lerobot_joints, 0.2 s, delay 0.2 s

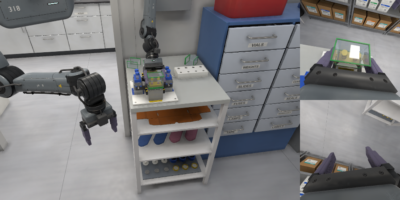R joints 20 -7 -42 81 37 -104 6, 463 14 132, 0 0 -100, 0 100 0, 94. L joints 0 91 -80 112 34 5 -121, 283 417 120, 67 -38 -64, -49 -87 0, 83. Torso joints 610. Base. Camera 1000 -174 679, -64 49 -59, 62 79 -1
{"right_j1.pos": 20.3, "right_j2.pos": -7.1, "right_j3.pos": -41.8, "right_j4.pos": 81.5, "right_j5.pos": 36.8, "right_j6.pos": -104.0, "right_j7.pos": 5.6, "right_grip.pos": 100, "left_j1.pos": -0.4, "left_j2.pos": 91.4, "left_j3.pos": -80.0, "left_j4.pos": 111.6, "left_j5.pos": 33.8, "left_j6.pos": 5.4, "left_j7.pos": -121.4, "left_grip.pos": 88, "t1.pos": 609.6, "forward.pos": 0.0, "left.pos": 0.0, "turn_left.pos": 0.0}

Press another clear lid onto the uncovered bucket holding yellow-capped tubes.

{"right_j1.pos": 20.3, "right_j2.pos": -7.0, "right_j3.pos": -41.7, "right_j4.pos": 81.5, "right_j5.pos": 36.8, "right_j6.pos": -104.0, "right_j7.pos": 5.5, "right_grip.pos": 100, "left_j1.pos": -0.4, "left_j2.pos": 89.7, "left_j3.pos": -80.0, "left_j4.pos": 109.9, "left_j5.pos": 33.6, "left_j6.pos": 5.5, "left_j7.pos": -121.7, "left_grip.pos": 78, "t1.pos": 609.5, "forward.pos": 0.1, "left.pos": 0.0, "turn_left.pos": 0.0}
